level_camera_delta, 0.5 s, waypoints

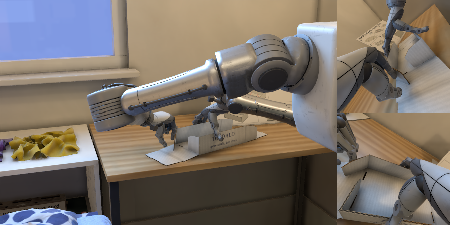R 137 500 1446, -17 98 -11, -40 3 92, 104, tips 6 -40 114, 25 143 112, 7 143 112, -12 144 107. L -3 497 1405, 20 92 35, -66 39 -64, 15, tips 14 -25 134, 17 -65 134, 7 -47 80, -11 -43 71. Base. Camera 1305, 0 27 96, 100 1 0

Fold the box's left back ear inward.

R495506502500502500500t500496494i500500500m500500500r501497503 L521472542502499503510t500500500i500480503m500500500r500500500 B500500500
